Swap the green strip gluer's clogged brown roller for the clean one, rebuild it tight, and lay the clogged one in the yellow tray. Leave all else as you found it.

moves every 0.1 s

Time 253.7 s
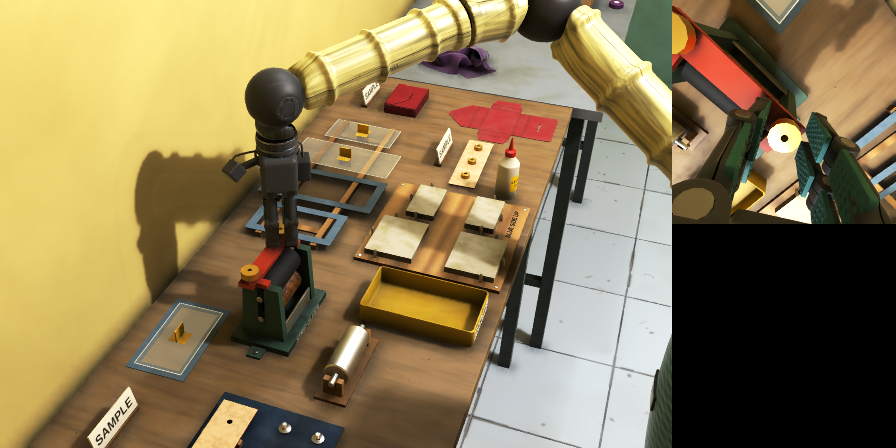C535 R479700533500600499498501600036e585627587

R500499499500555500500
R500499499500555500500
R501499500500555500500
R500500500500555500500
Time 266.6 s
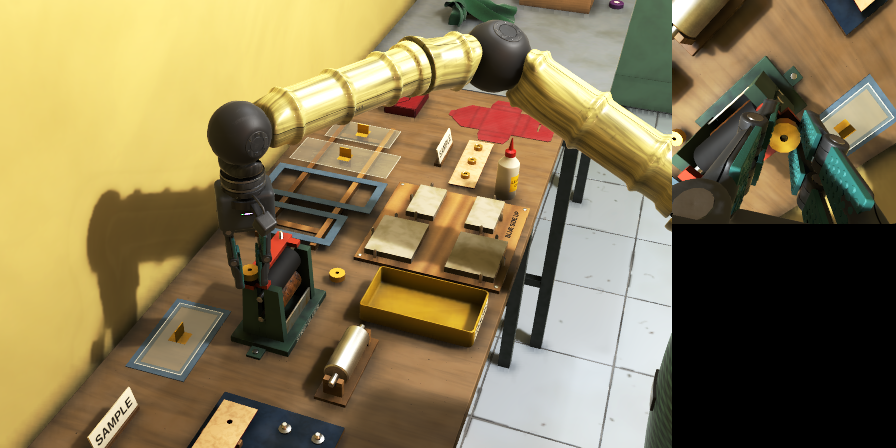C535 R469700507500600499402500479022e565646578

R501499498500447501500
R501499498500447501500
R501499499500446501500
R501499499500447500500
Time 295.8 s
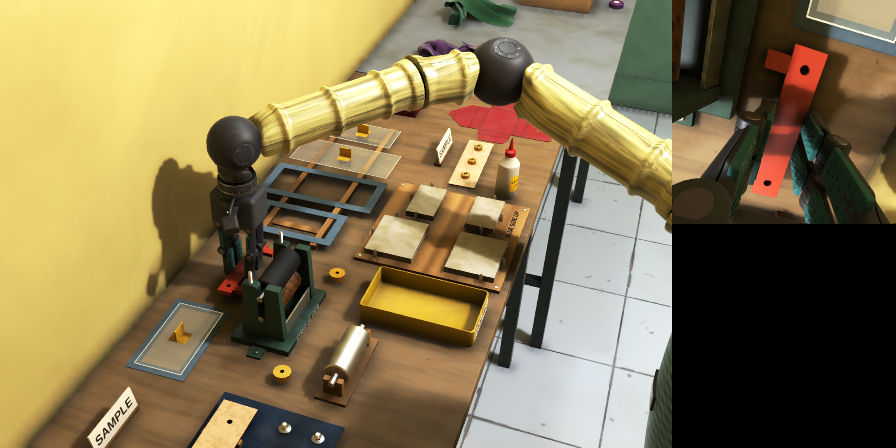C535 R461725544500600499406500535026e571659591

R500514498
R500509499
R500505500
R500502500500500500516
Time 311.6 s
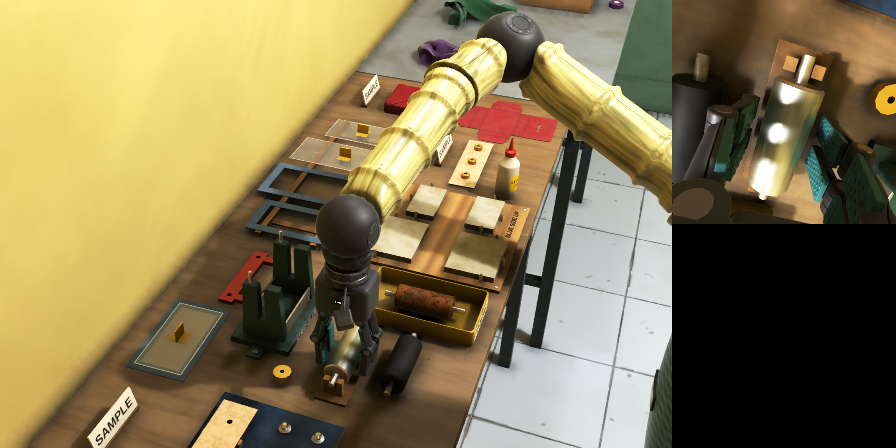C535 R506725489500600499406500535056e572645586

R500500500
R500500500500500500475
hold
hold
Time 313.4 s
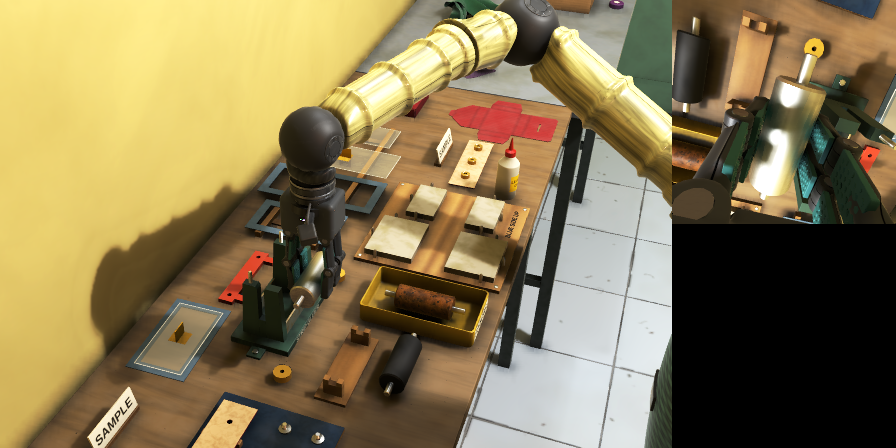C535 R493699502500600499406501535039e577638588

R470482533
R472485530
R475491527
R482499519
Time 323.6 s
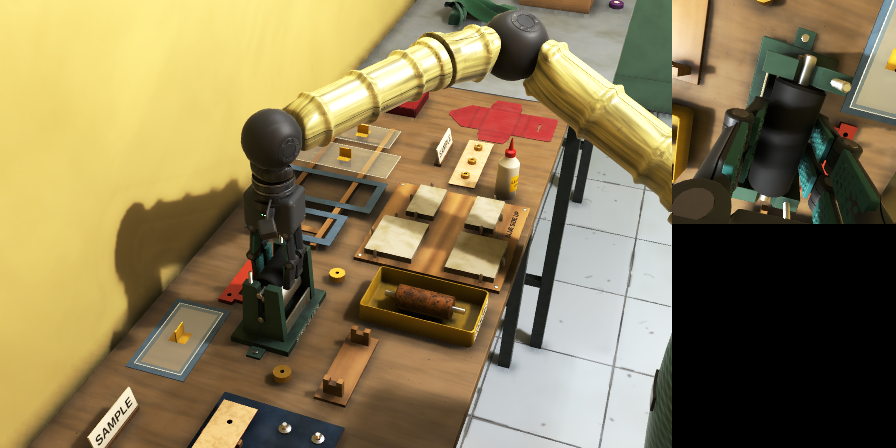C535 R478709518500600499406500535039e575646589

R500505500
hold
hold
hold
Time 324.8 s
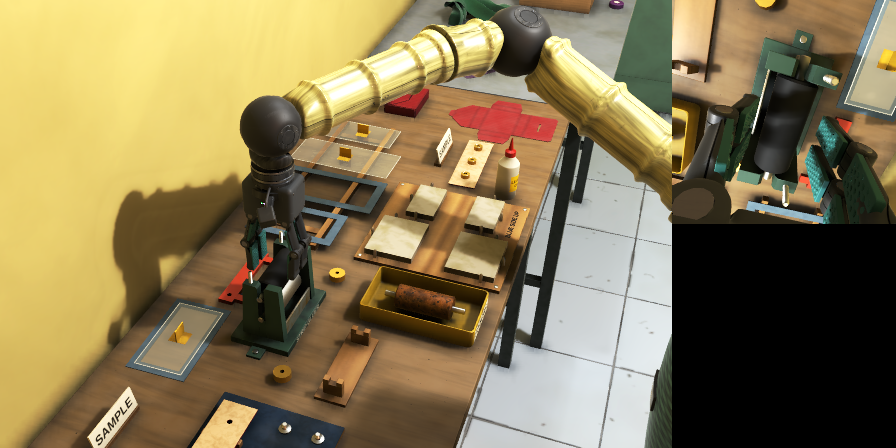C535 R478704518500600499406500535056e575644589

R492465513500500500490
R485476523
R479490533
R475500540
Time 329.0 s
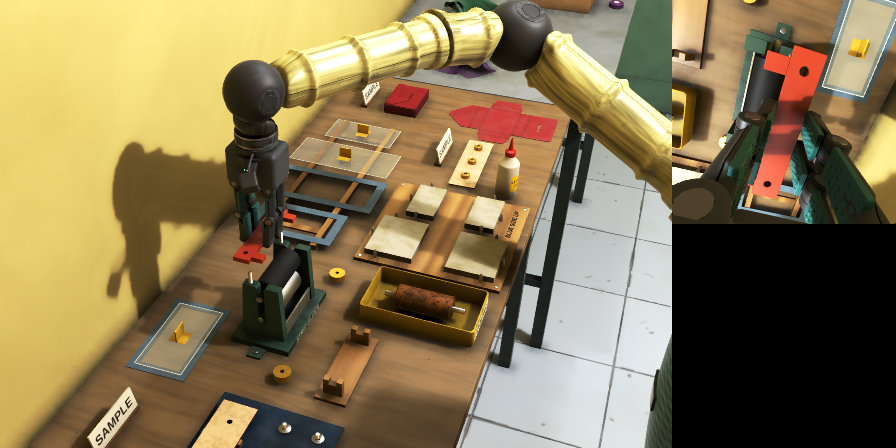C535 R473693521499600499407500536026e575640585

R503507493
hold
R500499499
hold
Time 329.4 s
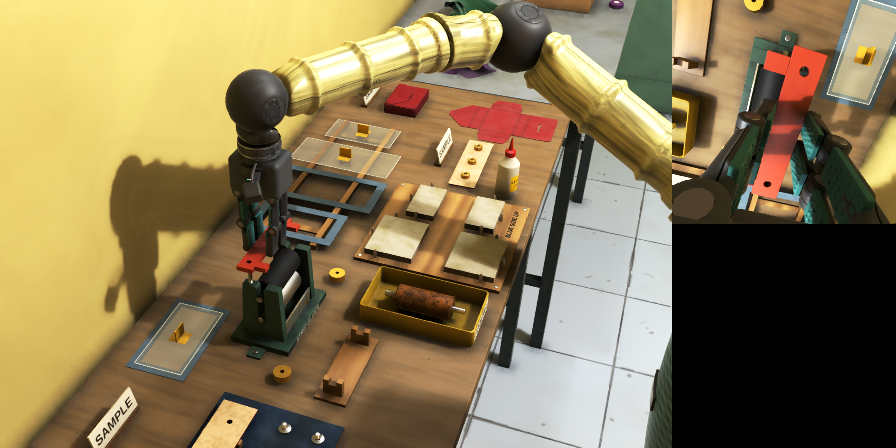C535 R474694520500600499407500536026e574640585

R500500500
R500502500
R500504499
R500505499
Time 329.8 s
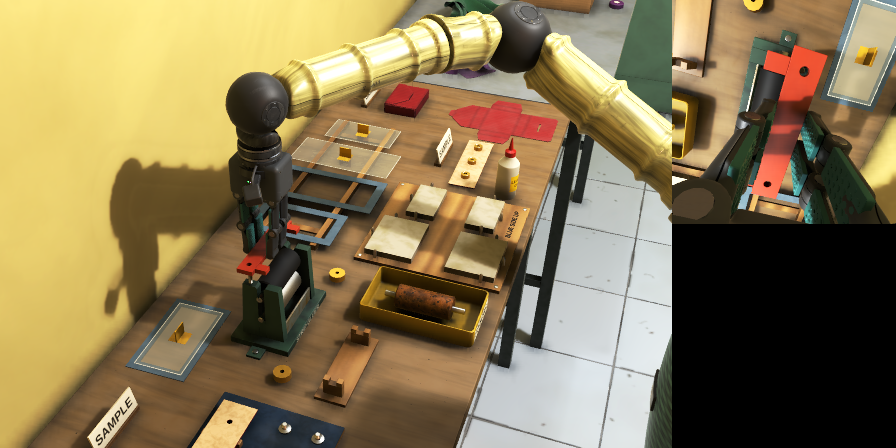C535 R474695519500600499407500536026e574641585

R500505499
R501504500
R501504500
R500505500
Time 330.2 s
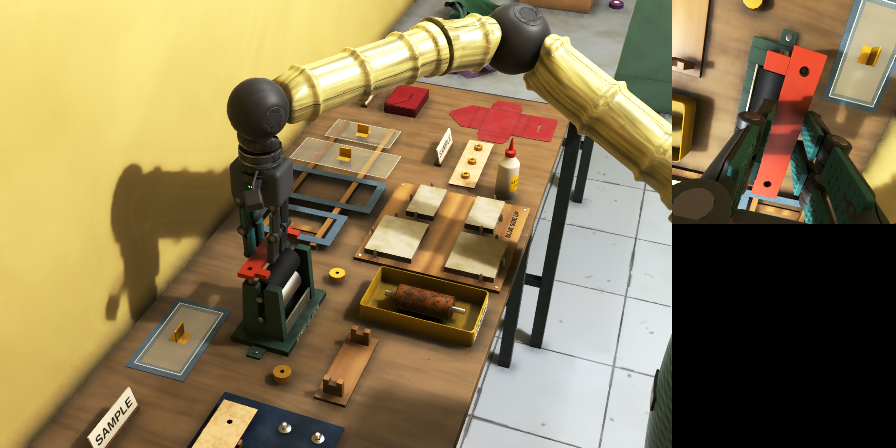C535 R474698520500600499407500536026e574642586

R500506499
R500505499
R500504499
R500505500
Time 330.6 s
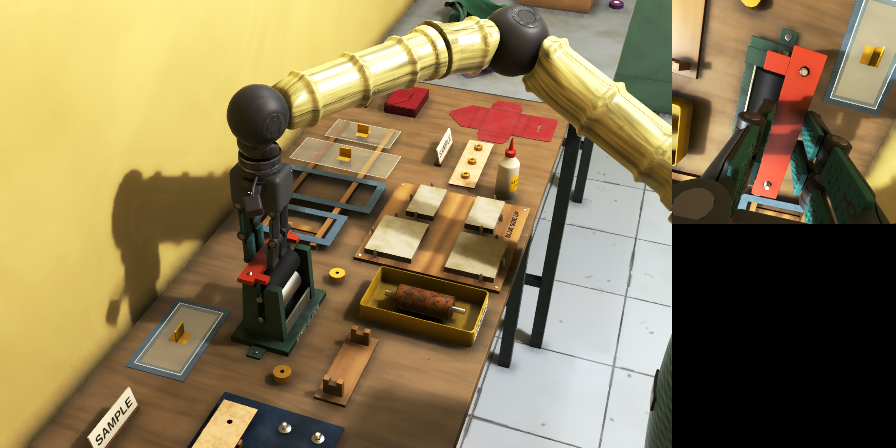C535 R474700519500600499407500536026e574643586

R500505500
R501505500
R501504499
R500502499
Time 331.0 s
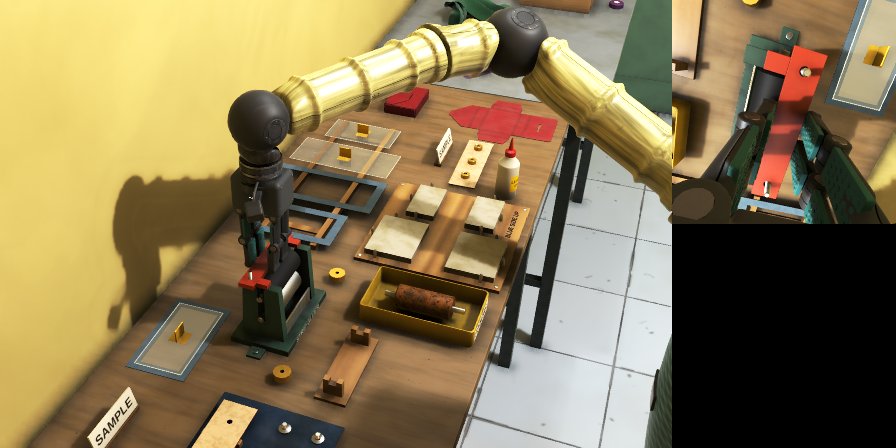C535 R474702519500600499407500536026e574643586

R500501500501499500500
R500501500
hold
R500499500500500500500
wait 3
R500500499500500500516
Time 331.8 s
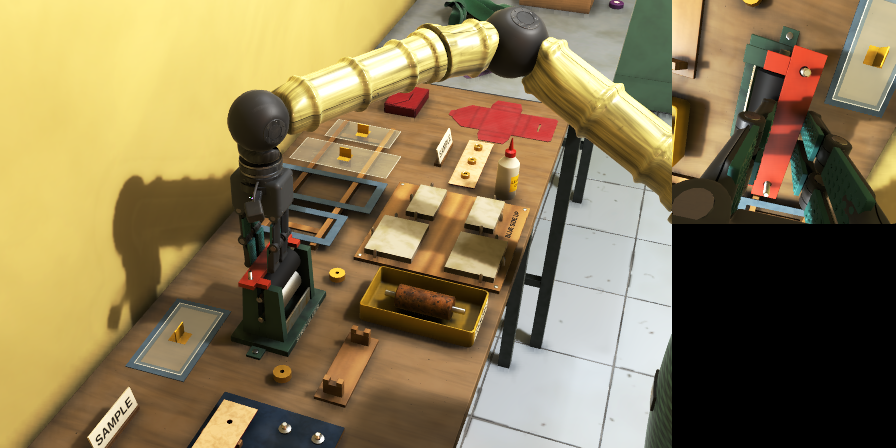C535 R474702519500600499406500535026e574643586

hold
hold
hold
R500499500
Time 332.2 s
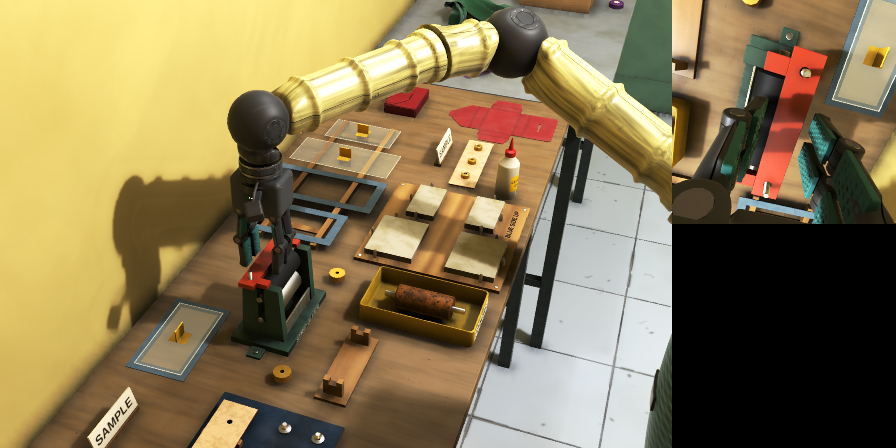C535 R474702519500600499406500535042e573643586

R500490500
R500479499
R502475494501498500500
R503479487501496500500
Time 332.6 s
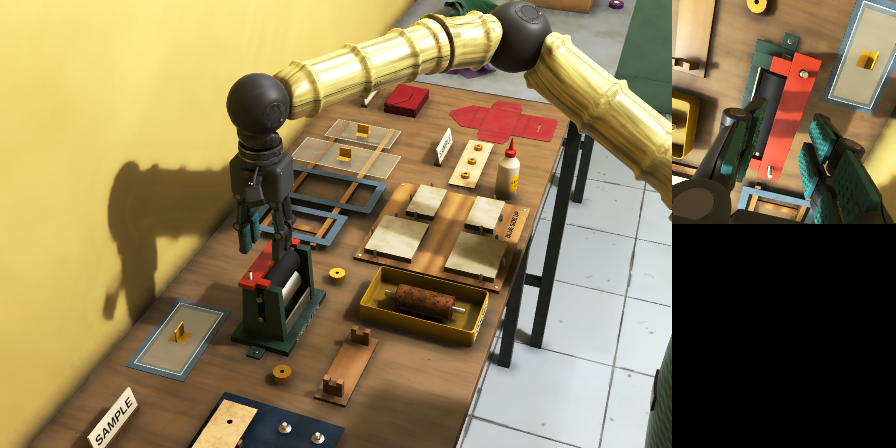C535 R474694518500600499406500533042e574640585

R505489474500492500500
R507498460500489500500
R509506451500486500500
R510510448500485500500
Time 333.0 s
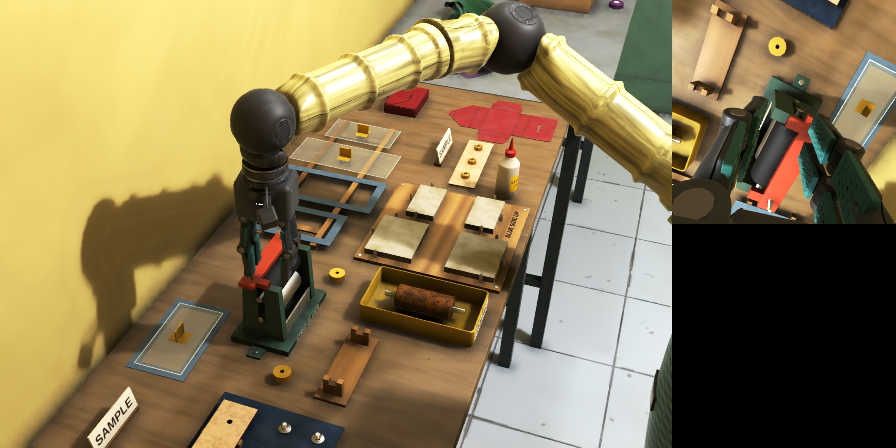C535 R477693503500600500402500519042e570638579

R510516452500484500500
R508524458500485500500
R505535470500485500500
R503544483499486500500
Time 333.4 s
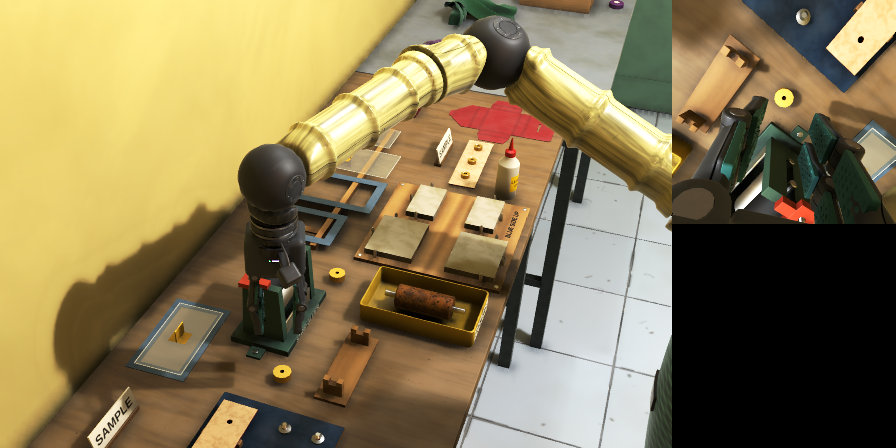C535 R481706484500600500400500493042e563642572

R502540493499489500500
R501530498499493500500
R500515499500496500500
R500506500
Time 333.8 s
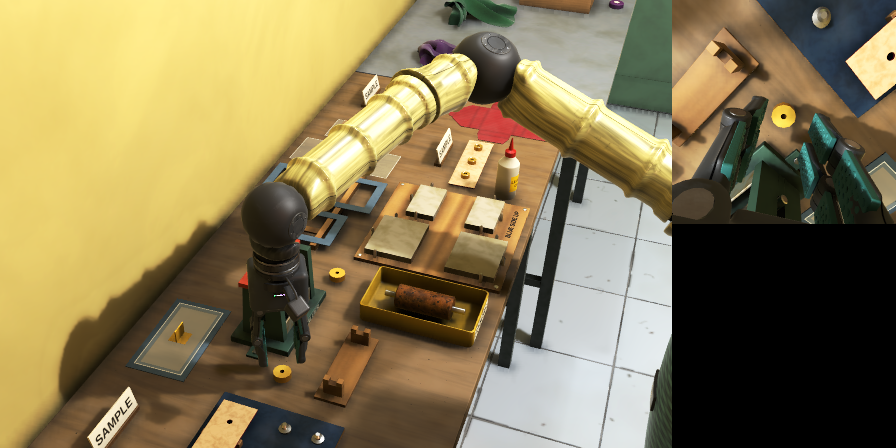C535 R481717483500600500401500484042e561649573

hold
hold
R500509500
R500519499
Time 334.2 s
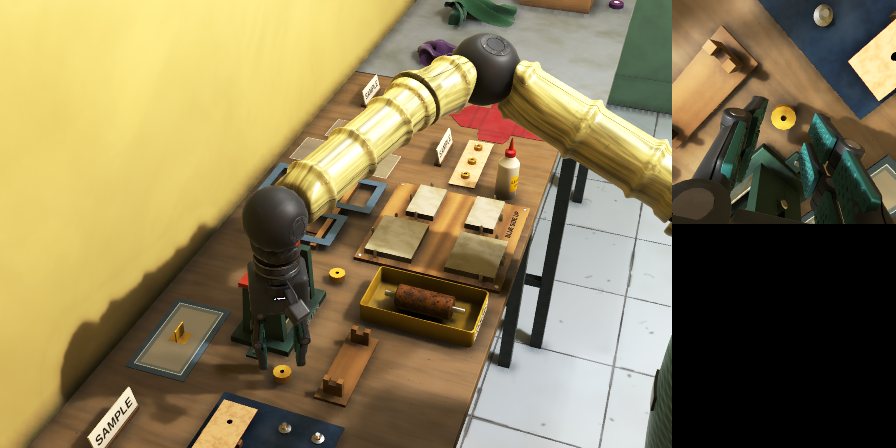C535 R481719483500600499401500484042e560649573

R500523500
R500521500
R501517500
R501513499
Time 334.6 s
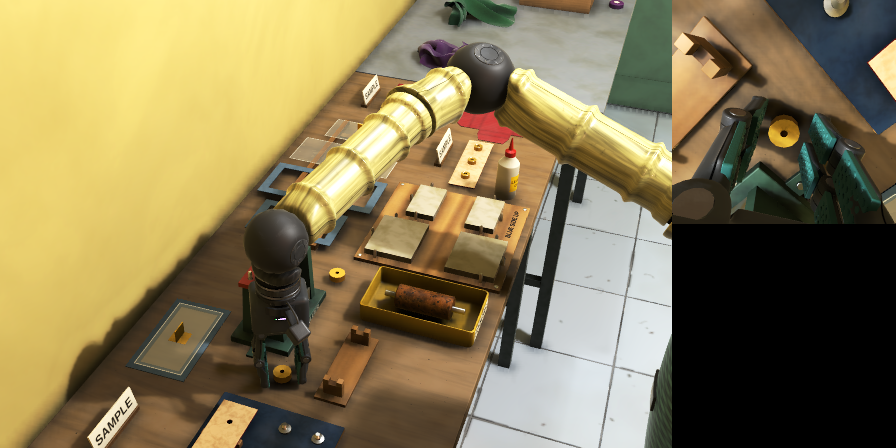C535 R481729483500600500401500484042e559653573

R500507500
hold
hold
R500500499500500500471
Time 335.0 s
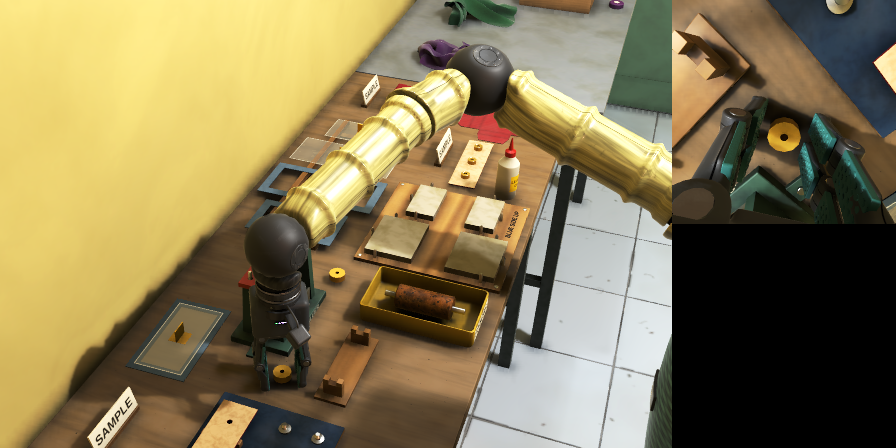C535 R481730483500600499401500484042e559654573

hold
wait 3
R500499500
hold
hold
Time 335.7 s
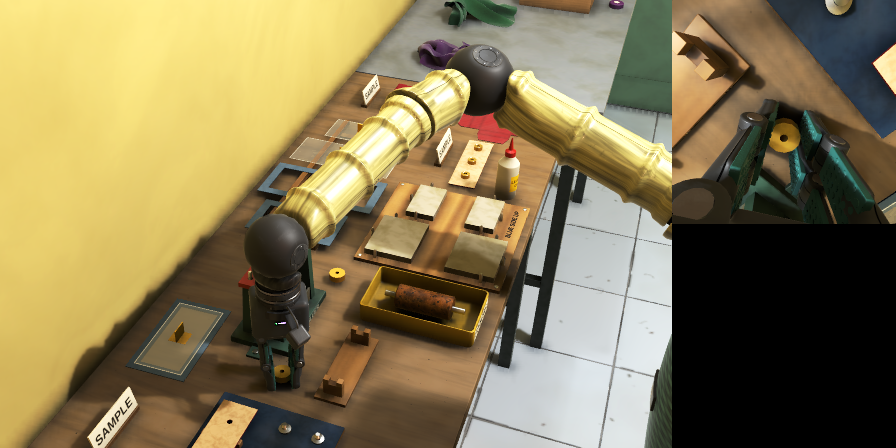C535 R481730483500600499401500484023e559654573

hold
R500489500500495500500
R500476500500490500500
R501464500500481500500e504493502
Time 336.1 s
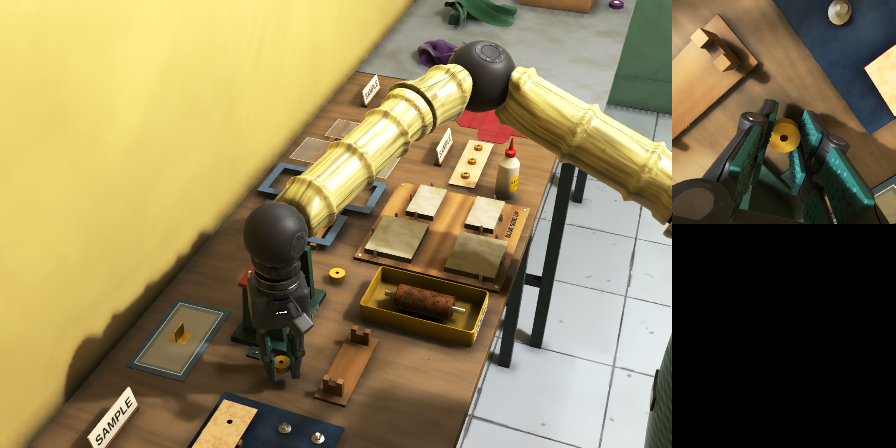C535 R481723483500600499404500474023e559653573

R500459501500473500500
R498458505500468500500
R496460509500468500500
R492465515500468500500
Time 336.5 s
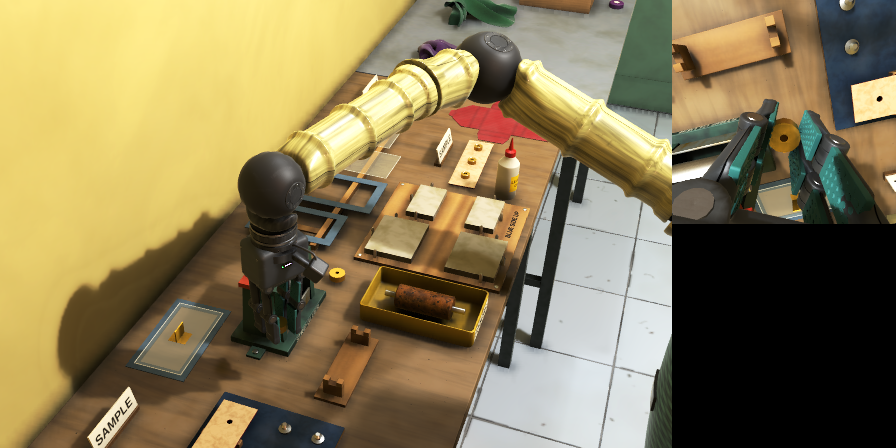C535 R480705486500600499426499433023e561649575

R489469520501467500500
R487472524501467500500
R486474527500468500500
R485476529500469500500
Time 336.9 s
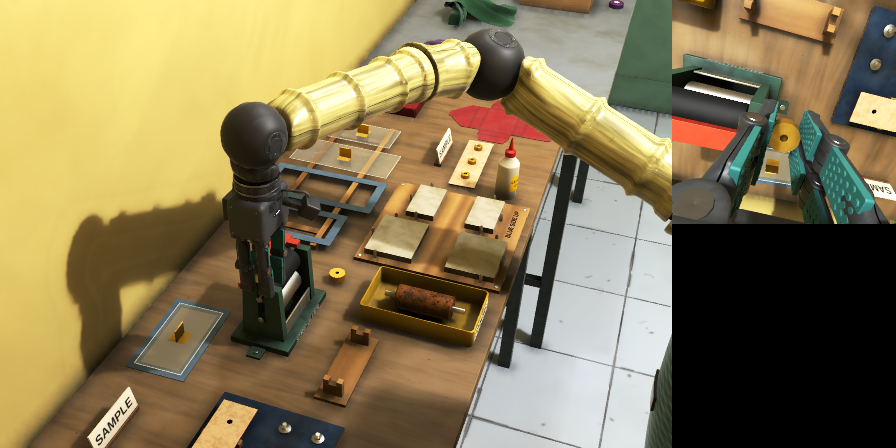C535 R474693497500600499466499406023e563649576

R484477530501471500500
R487481523501477500500
R491486515500484501500
R496494508500492501500
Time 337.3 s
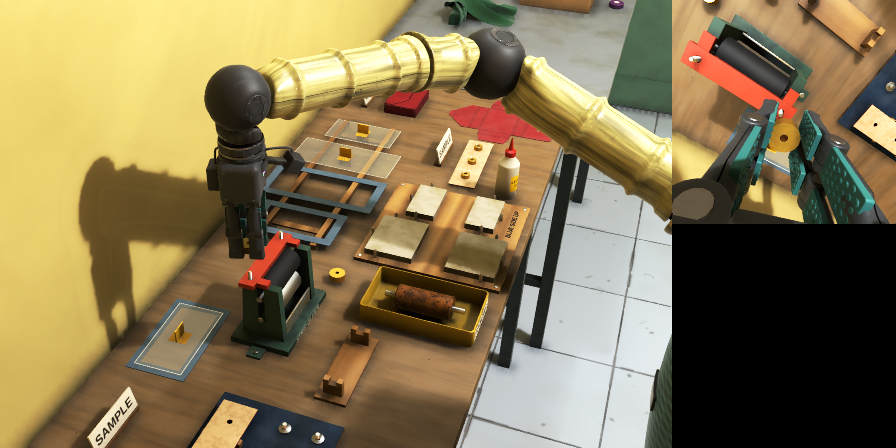C535 R469686506500600499496499400023e564649577

hold
hold
R500499499
hold
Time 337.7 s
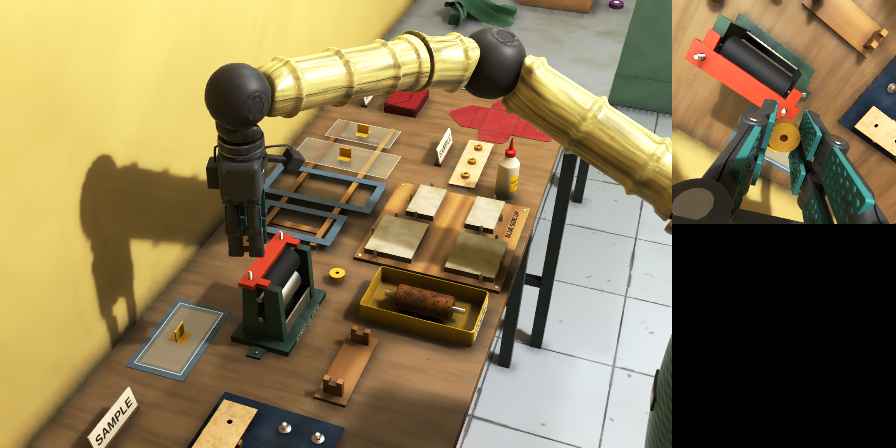C535 R469686507500600499496499400023e564649578

hold
R500512499
R499522500
R499524500
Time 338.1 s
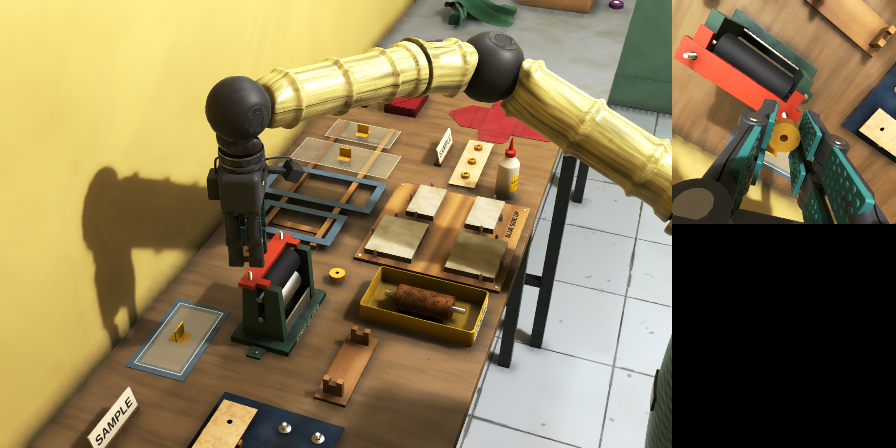C535 R469692507500600499496499400023e563651578

R500517500
R501508499
hold
R500500500
hold
R500500500
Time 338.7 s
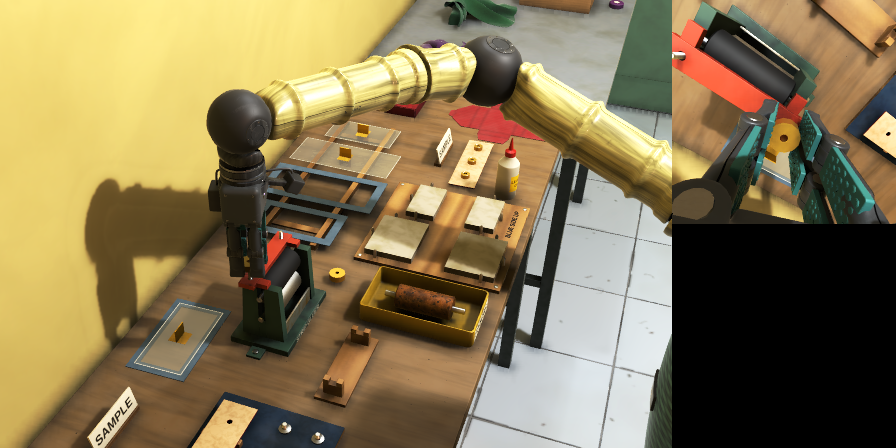C535 R469696507500600499496499400023e563653579

R500501500
R500503500
R500504500
R500505500
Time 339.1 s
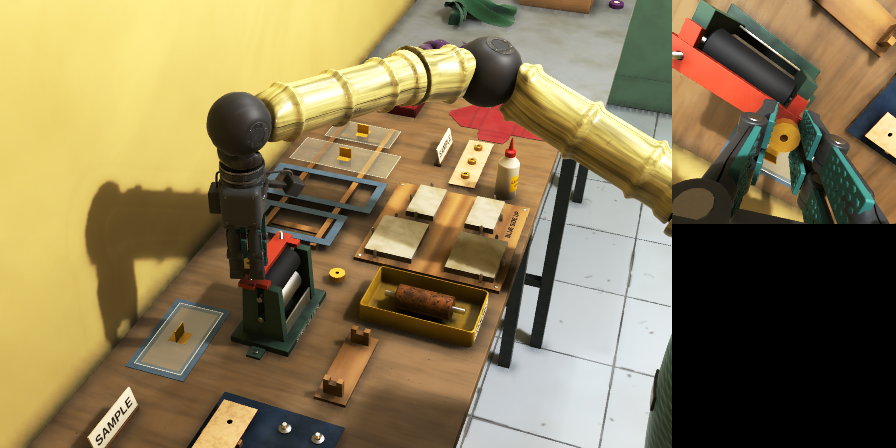C535 R469697507500600499496499400023e563653579

R500505500
R500506500
R500504499
R500503499
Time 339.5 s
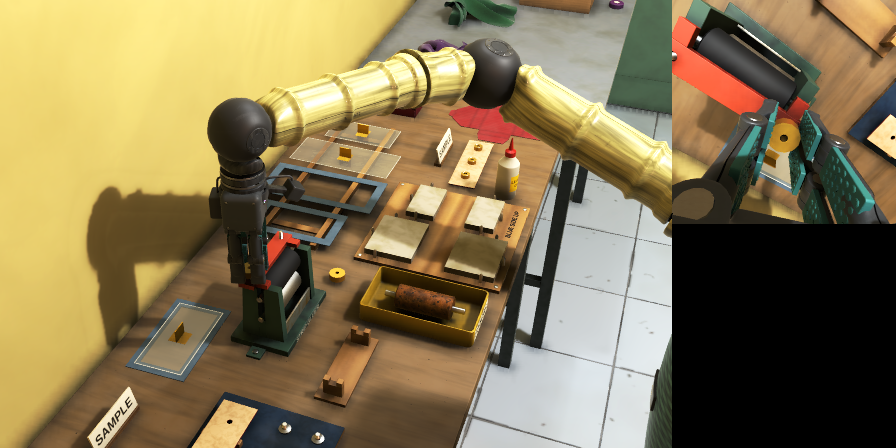C535 R469699507500600499496499400023e563654580

R500502500
R500500500
hold
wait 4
R500500500500517500500
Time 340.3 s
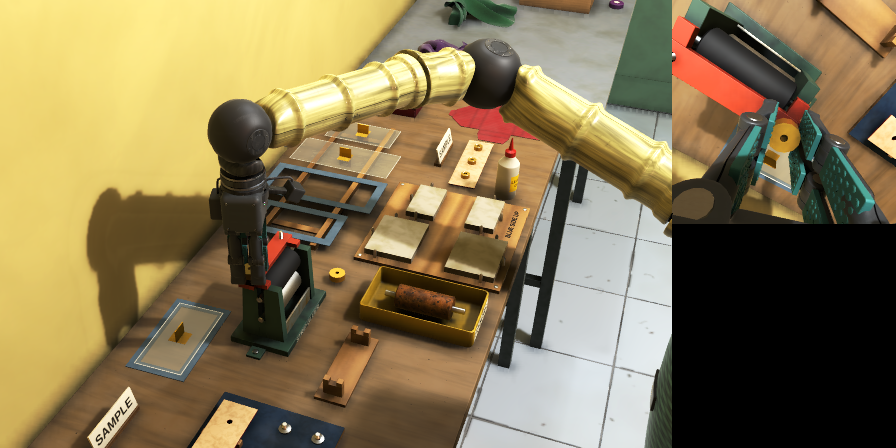C535 R469699507500600499496499400023e563654580

R499500500500535500500
R500500500500545500500
R499500500500550500500
R500500500500552500500
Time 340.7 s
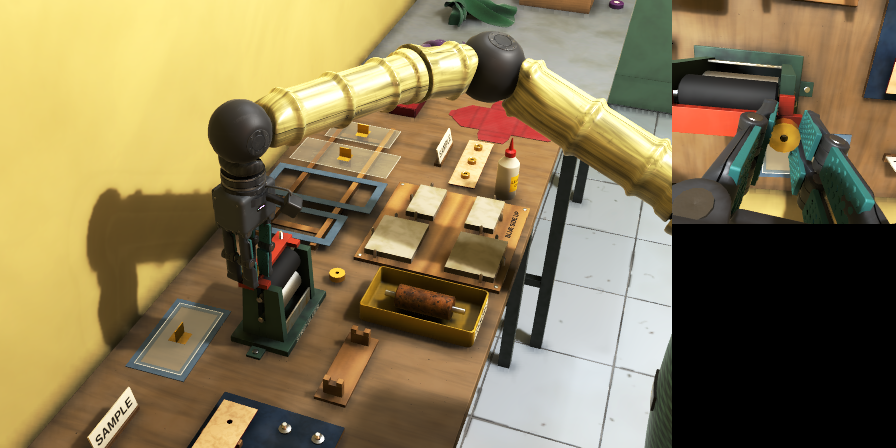C535 R469699507500600499447499415023e564650579

R500500500500553500500
R499499500500553499500
R499499500500553500500
R500499500500552500500
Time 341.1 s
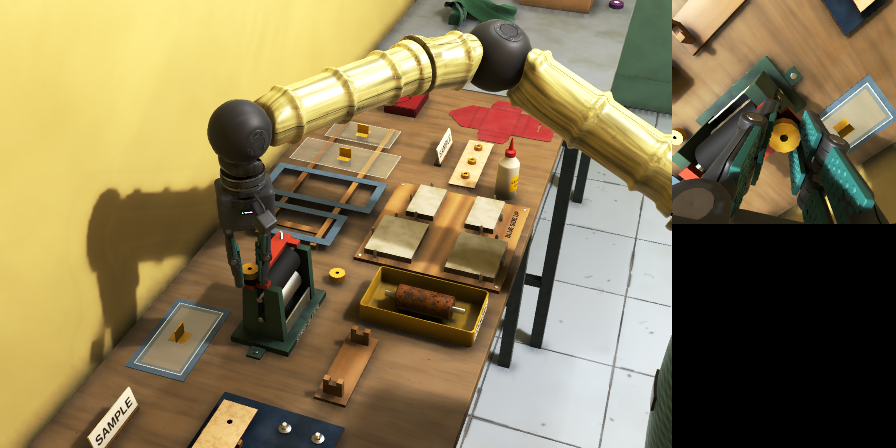C535 R469699507500600499402500478023e566645577

R500499500500552500500
R500499500500553500500
R499499500500553500500e503488495
R499499500500553500500
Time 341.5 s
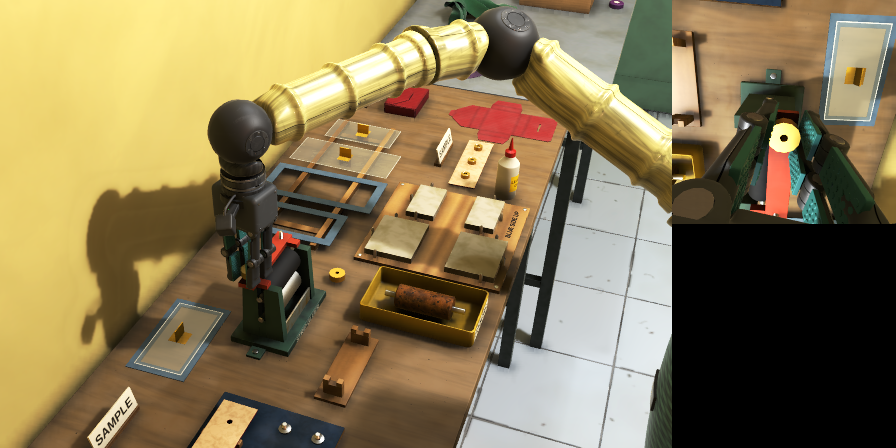C535 R469699507500600499421500562023e567639575

R499499500500552500500
R500499500500553500500
R500499500500552500500
R500499501499553500500
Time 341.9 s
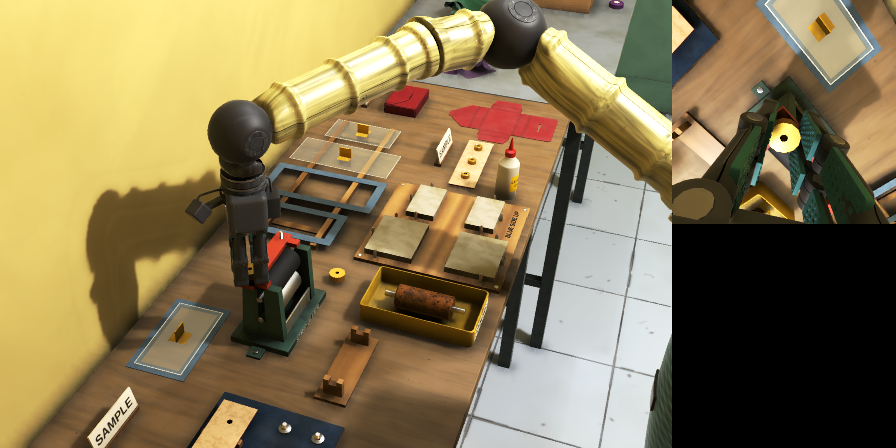C535 R469699506500600500488500599023e569632572

R499499500499555500500
R499499500500555500500
R499499500500555500500
R499499501500555500500
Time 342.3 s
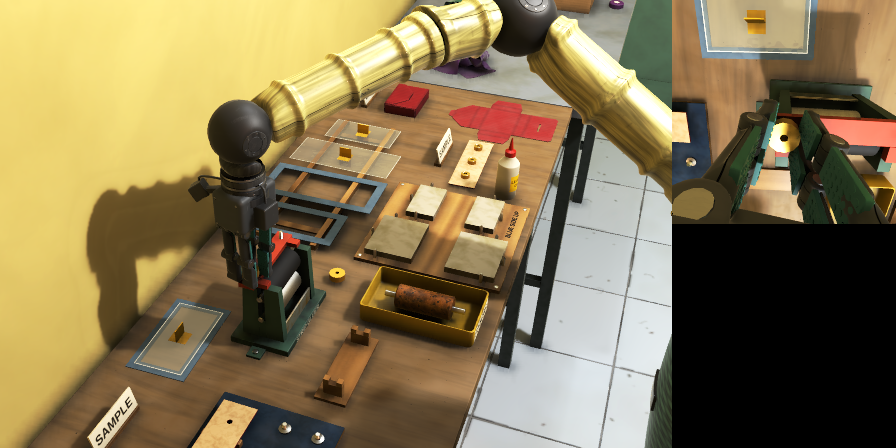C535 R469699506500600499564501577023e571625567

R499498501500555500500
R499498501500555500500
R499498501500555500500
R499498501500553500500
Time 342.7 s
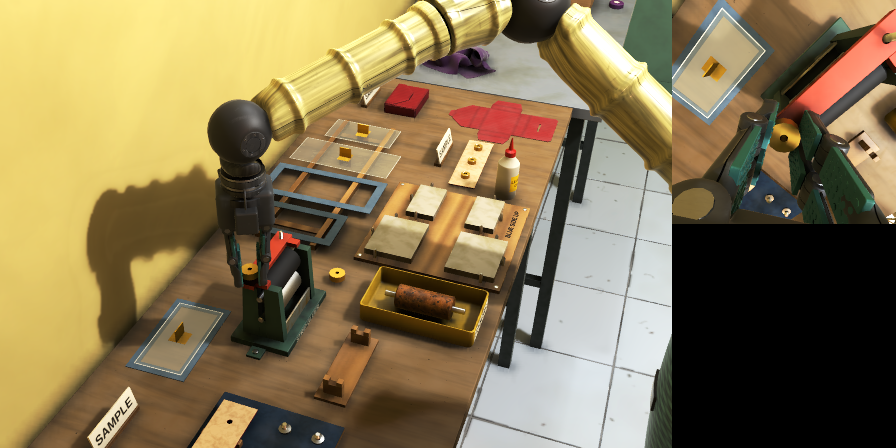C535 R469700506500600499600500505023e573616560

R499498501500548500500
R499498501500538500513
R499498501500519500500
hold
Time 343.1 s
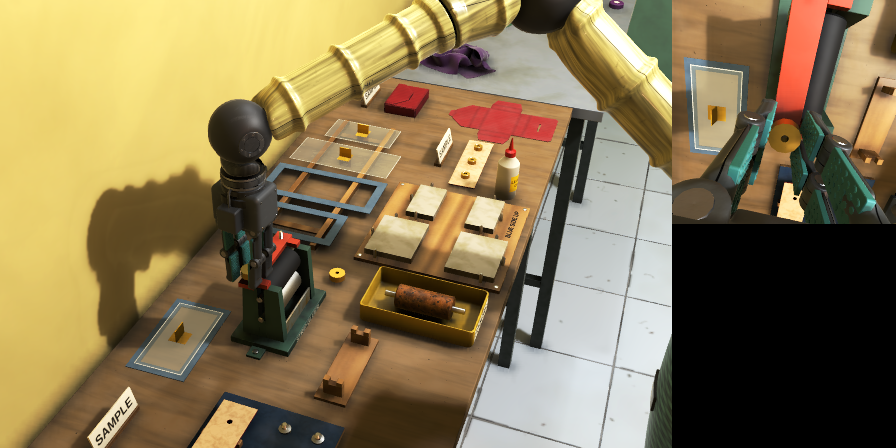C535 R469699507500600499588500453034e575611555

hold
R501500499501494500500
R501500499501478500500
R500500499500462500500
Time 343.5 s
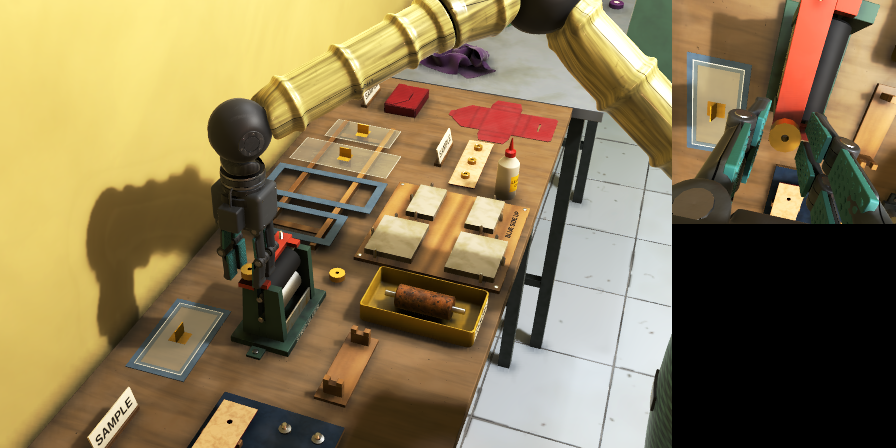C535 R469699507500600500594500466036e574612556

R500501500500452500500
R500500500500447500500
R500500499500444500500
R500500500500445500500
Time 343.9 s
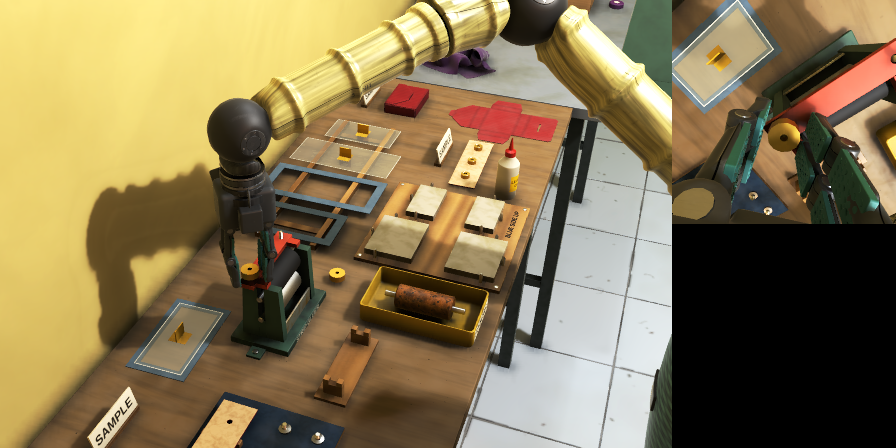C535 R469699507500600499591500541036e572620564

R500501500500445500500
R500500500500445500500
R500500499500444500500
R500500499500445500500
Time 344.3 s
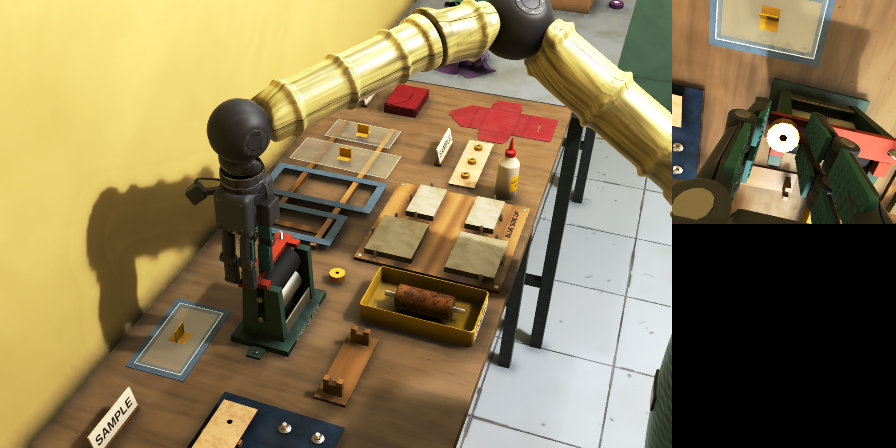C535 R469699507500600499531501595036e570629570

R500501500500447500500
R500500500500448500500
R500500499500448500500
R500500499500447500500
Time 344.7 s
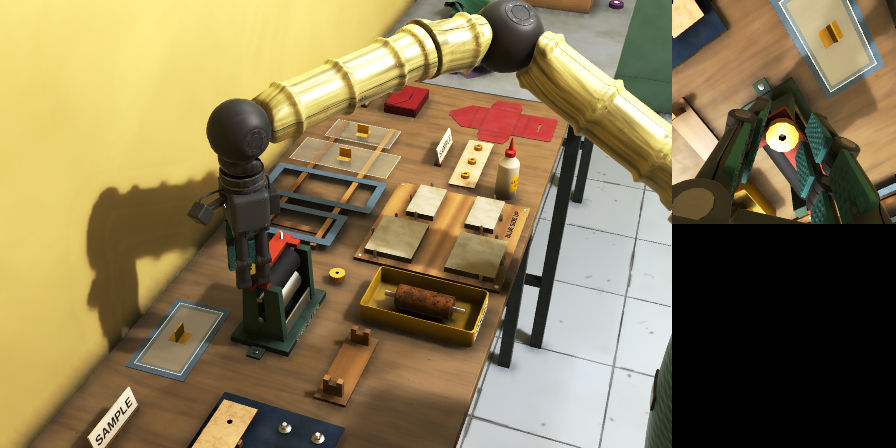C535 R469699507500600499464501593036e568636574

R500500500500447500500
R501500500500447500500
R500500500500447500500
R500501499500447500500
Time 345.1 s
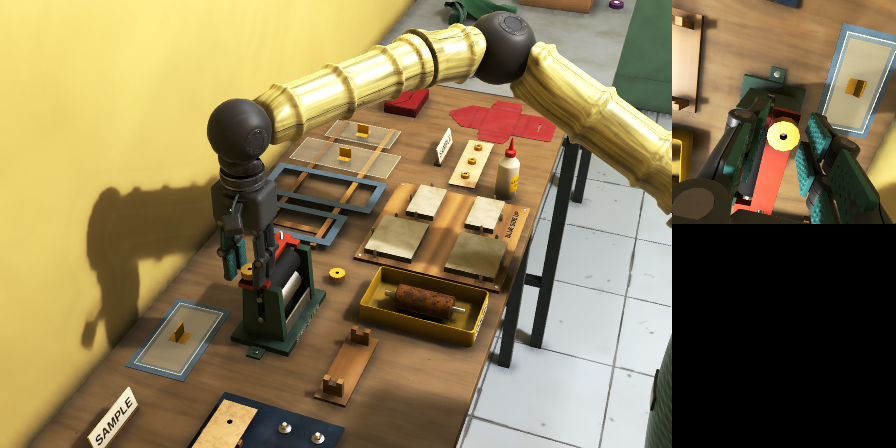C535 R469699507500600499405500530036e566642577

R500500499500448500500
R501500499500448500500
R500500500500447500500
R500500500500447500500
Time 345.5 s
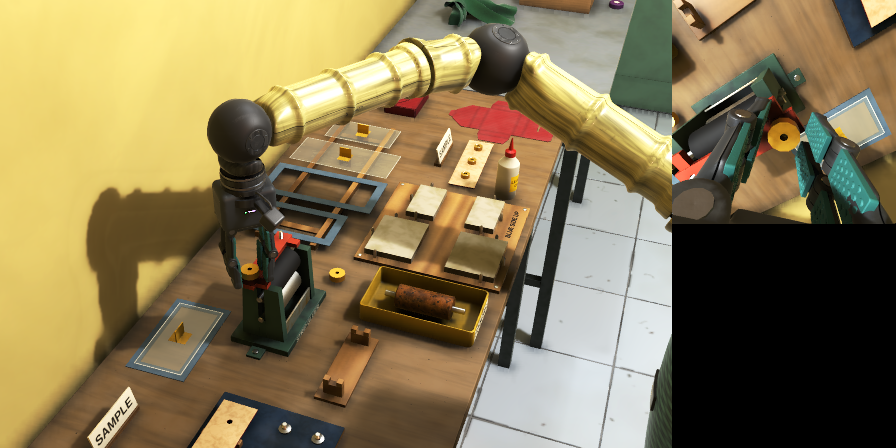C535 R469699507500600499411500454036e565648578

R500500500500448500500
R500500499500448500500
R500500499500450501500
R500500500500455500500
